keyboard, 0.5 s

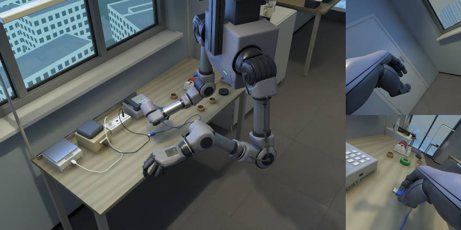R -126 1286 1590, -9 97 22, 72 -9 69, 9, tips 15 36 124, 22 60 125, 5 59 125, -12 43 55, -28 40 50. L -111 932 847, -48 86 -18, 80 51 31, 29, tips 15 -25 124, 22 -69 125, 5 -69 125, -11 -40 66, -27 -38 59. Base. Camera 1339, -3 62 78, 100 4 0

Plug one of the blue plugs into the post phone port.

R> a29 f6 w31 x9
